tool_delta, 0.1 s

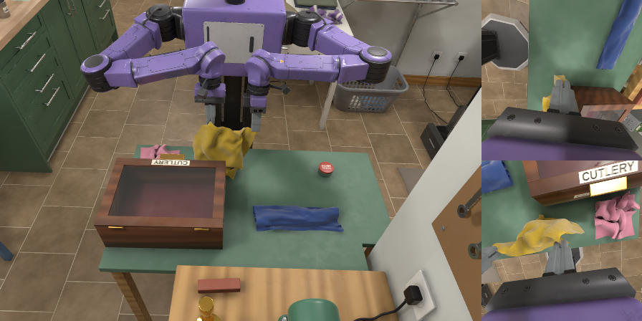R -72 738 860, 0 97 -22, -100 0 0, 2. L 79 751 848, -1 97 -23, 0 -23 -97, 2. Base. Camera 931, 3 73 68, 100 -4 0

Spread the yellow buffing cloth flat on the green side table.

R523478469500508500498 L523517470493501500503 B500500500
